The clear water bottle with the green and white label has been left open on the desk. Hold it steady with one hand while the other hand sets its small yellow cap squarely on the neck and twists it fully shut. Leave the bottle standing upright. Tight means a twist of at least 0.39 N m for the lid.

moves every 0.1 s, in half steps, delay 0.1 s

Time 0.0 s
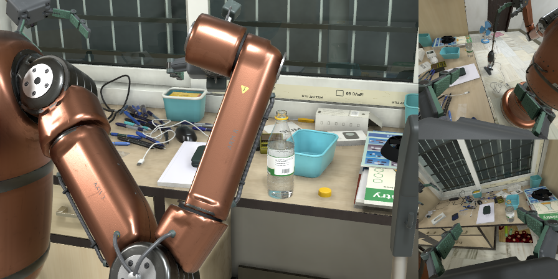C522 R501582540505543590600503493138e475629445 L407590644566554448431516429138e295602646

hold
R502510507497502497500 L512504492500498500500
R508526518492504491497 L531510482498496499500
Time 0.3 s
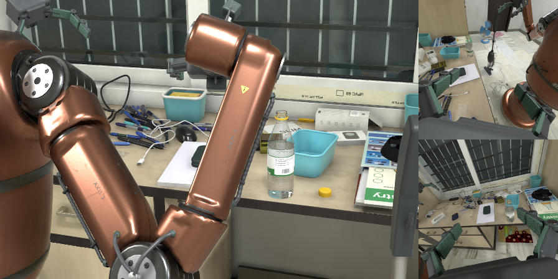C522 R501582540505543590600503493138e475629445 L407590644566554448431516429138e295602646

R521544534486504482500 L560520471497492500500
R534556549481504473487 L584528462496490499493
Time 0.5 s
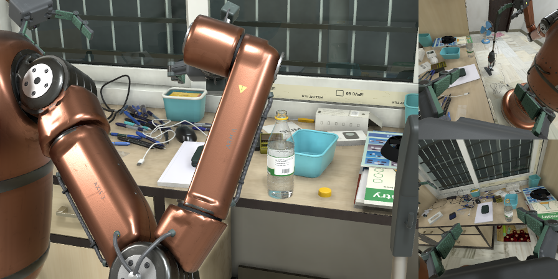C522 R502585542508545589600499492137e475629445 L410592642567554448432515428138e296603646

R545560561477504469500 L599536457496488499500
R555558567475502468482 L603542455494486498489
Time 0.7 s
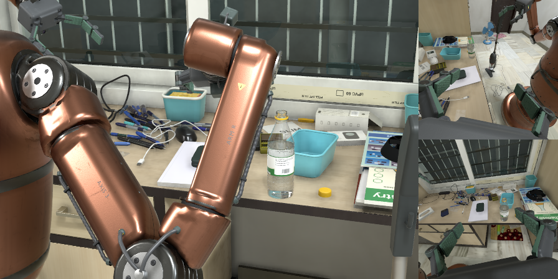C522 R506590547513550586599490491129e476629446 L418594638568553450434514426135e299605647

R564552569474500466500 L604546458494484498500
R573548572474496466483 L604548461495484496496
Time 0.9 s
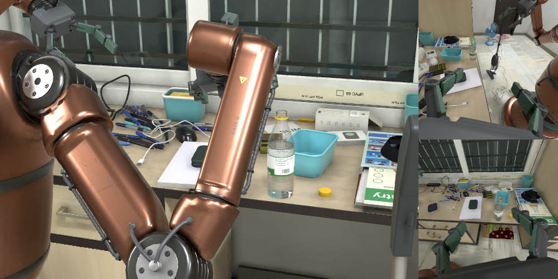C522 R511595553518555582598480492116e480627447 L428598634570552452438513423126e304607647

R577546573474494466500 L604550463495486496500
R581544574472492468482 L603552465495486496493
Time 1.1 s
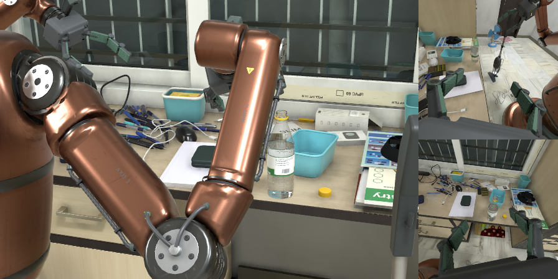C522 R517600560523559577595469495107e486624449 L437603631573551454441512420122e309610647

R581544574471488469500 L604554466494486498500
R581544571468486472485 L603556468494484498493
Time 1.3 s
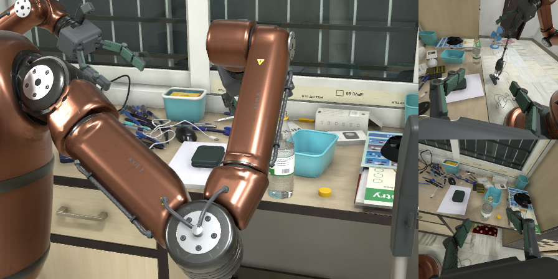C522 R525604567527563572592460501092e493619452 L447607628575549456444511418116e315613646

R580546570469484475500 L603556471494484498500
R580546567469482478483 L603558471494484498494
